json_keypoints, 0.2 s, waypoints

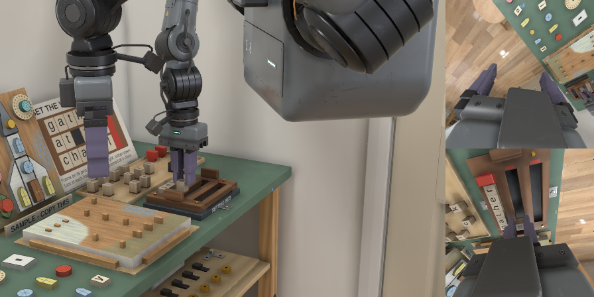R 135 -481 66, -1 1 -100, -78 63 1, 19. L 317 -46 268, 0 0 -100, 0 -100 0, 94. Base. Camera 319 927 587, -18 -94 -31, -98 19 0
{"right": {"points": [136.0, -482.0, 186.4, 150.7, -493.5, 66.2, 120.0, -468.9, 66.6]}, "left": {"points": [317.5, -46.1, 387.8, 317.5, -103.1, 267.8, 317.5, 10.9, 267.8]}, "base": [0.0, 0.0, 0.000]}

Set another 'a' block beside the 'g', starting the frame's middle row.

{"right": {"points": [136.3, -479.2, 182.7, 143.8, -485.3, 62.7, 128.2, -472.8, 62.7]}, "base": [-0.1, 0.1, 0.000]}
